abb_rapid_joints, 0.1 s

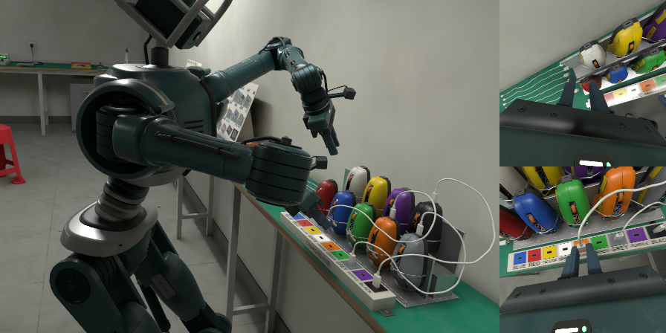R joints 89 25 -105 125 35 -68 85, 425 22 899, 60 35 -72, 50 -86 0, 15. L joints 125 43 -111 124 83 -93 66, 436 217 1036, 42 33 -84, -8 -91 -40, 26. Torso joints 350. Base. Camera 387 -961 1307, -14 95 -28, 98 17 7
T_ROB_R: MoveAbsJ [89.4,24.8,-105.5,125.4,34.8,-68.3,85.4], vmax, fine, tool0;
T_ROB_R: g_MoveTo 14.7;
T_ROB_L: MoveAbsJ [125.0,43.3,-111.0,124.1,83.4,-93.1,66.4], vmax, fine, tool0;
T_ROB_L: g_MoveTo 25.7;
Set_torso [349.5];
Set_base [0.0,0.0,0.0];

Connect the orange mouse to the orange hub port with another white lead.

T_ROB_R: MoveAbsJ [86.8,22.0,-106.1,120.6,32.7,-66.6,85.1], vmax, fine, tool0;
T_ROB_R: g_MoveTo 0.0;
T_ROB_L: MoveAbsJ [127.2,50.1,-111.4,126.3,84.7,-95.4,55.2], vmax, fine, tool0;
